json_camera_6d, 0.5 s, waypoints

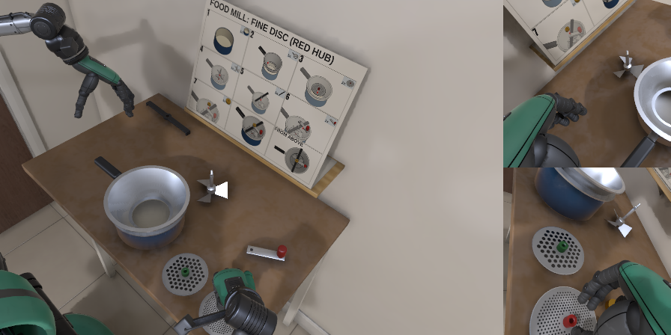R -58 289 757, -9 67 73, -24 -73 64, 27, tips 15 26 124, 23 68 125, 6 68 125, -10 40 66, -21 39 60. L -352 -132 861, -18 87 45, -82 12 -57, 96, tips 15 12 123, 21 -106 124, 4 -106 126, -13 -106 122, -28 -104 103. Base. Camera 804, 10 -67 -74
{"right": {"position": [-0.058, 0.289, 0.757], "rotation": [-0.966, 0.120, -0.228, -0.242, -0.729, 0.640], "gripper": 0.027, "thumb": [0.015, 0.026, 0.124], "index": [0.023, 0.068, 0.125], "middle": [0.006, 0.068, 0.125], "ring": [-0.010, 0.040, 0.066], "little": [-0.021, 0.039, 0.060]}, "left": {"position": [-0.352, -0.132, 0.861], "rotation": [0.550, 0.470, -0.691, -0.816, 0.124, -0.565], "gripper": 0.096, "thumb": [0.015, 0.012, 0.123], "index": [0.021, -0.106, 0.124], "middle": [0.004, -0.106, 0.126], "ring": [-0.013, -0.106, 0.122], "little": [-0.028, -0.104, 0.103]}, "base": [0.000, 0.000, 0.000]}

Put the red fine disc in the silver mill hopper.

{"right": {"position": [-0.061, 0.309, 0.779], "rotation": [-0.965, 0.114, -0.236, -0.243, -0.731, 0.637], "gripper": 0.027, "thumb": [0.015, 0.026, 0.124], "index": [0.023, 0.068, 0.125], "middle": [0.006, 0.068, 0.125], "ring": [-0.010, 0.040, 0.065], "little": [-0.021, 0.039, 0.060]}, "left": {"position": [-0.352, -0.132, 0.861], "rotation": [0.550, 0.470, -0.690, -0.815, 0.124, -0.565], "gripper": 0.096, "thumb": [0.015, 0.012, 0.123], "index": [0.021, -0.106, 0.124], "middle": [0.004, -0.106, 0.125], "ring": [-0.013, -0.107, 0.122], "little": [-0.028, -0.105, 0.102]}, "base": [0.000, 0.000, 0.000]}
